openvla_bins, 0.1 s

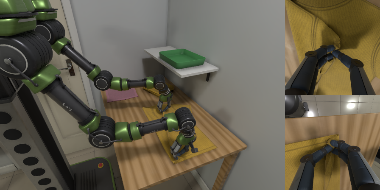R 169 300 746, -31 86 40, -88 -11 -45, 0, tips 0 -8 143, 12 3 145, -12 3 145. L 142 112 1050, -13 87 47, 94 -5 35, 0, tips 0 8 145, 12 -3 146, -12 -2 147. Base. Camera 1457, -3 -85 -52

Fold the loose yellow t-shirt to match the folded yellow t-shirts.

128 128 128 128 129 126 38 128 114 132 128 140 130 128 140 130 128 128 128 129 129 127 36 128 142 132 128 115 130 128 114 130 128 128 128
